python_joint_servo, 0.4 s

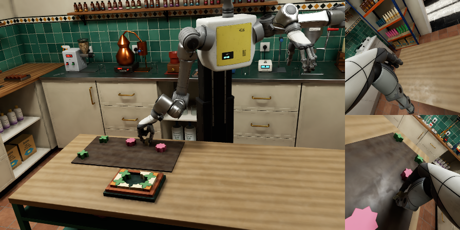R joints -17 5 25 120 -26 -106 82, 205 -569 875, 0 0 -100, -48 -88 -1, 5, tips 16 36 134, 17 67 135, 7 47 79, -11 43 70. L joints 89 49 -67 131 64 -97 98, 565 46 1263, 0 0 -100, -100 0 0, 104, tips 9 10 133, 25 -112 135, 6 -113 135, -11 -113 131. Torso joints 856. Base. Camera 1588 -875 1631, -87 29 -40, 34 94 -7
right.servo_j([-0.300, 0.087, 0.445, 2.102, -0.448, -1.850, 1.439])
right.gripper.move(0.005)
right.move_thumb(0.016, 0.036, 0.134)
right.move_index(0.017, 0.067, 0.135)
right.move_middle(0.007, 0.047, 0.079)
right.move_ring(-0.011, 0.043, 0.070)
left.servo_j([1.547, 0.861, -1.172, 2.291, 1.123, -1.687, 1.714])
left.gripper.move(0.104)
left.move_thumb(0.009, 0.010, 0.133)
left.move_index(0.025, -0.112, 0.135)
left.move_middle(0.006, -0.113, 0.135)
left.move_ring(-0.011, -0.113, 0.131)
torso.move(0.856)
base.move(0.000, 0.000, 0.000)

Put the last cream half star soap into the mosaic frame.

right.servo_j([-0.284, 0.135, 0.442, 2.156, -0.420, -1.913, 1.385])
right.gripper.move(0.000)
right.move_thumb(0.018, 0.054, 0.128)
right.move_index(0.020, 0.050, 0.129)
right.move_middle(0.007, 0.047, 0.073)
right.move_ring(-0.011, 0.043, 0.066)
